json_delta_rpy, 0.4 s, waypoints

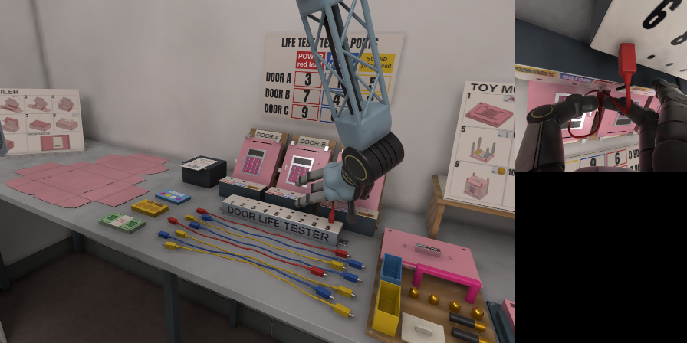R 789 455 79, 22 73 -64, -95 31 3, 5, tips 0 -16 157, 30 95 176, 0 12 160, -30 95 176. Base. Camera 375 -188 402, 27 90 -34, 96 -27 5

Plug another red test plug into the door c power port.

{"arm": {"position": {"x": 0.1, "y": 0.2, "z": -6.6}, "grip": 0.00, "thumb": {"thumb_x": 0.0, "thumb_y": 14.8, "thumb_z": -8.4}, "index": {"index_x": 0.0, "index_y": 0.8, "index_z": 0.0}, "middle": {"middle_x": 0.0, "middle_y": -24.9, "middle_z": -16.3}, "ring": {"ring_x": 0.0, "ring_y": 0.1, "ring_z": -0.1}}, "base": {"forward": -0.1, "left": 0.0, "turn_left": 0.0}}
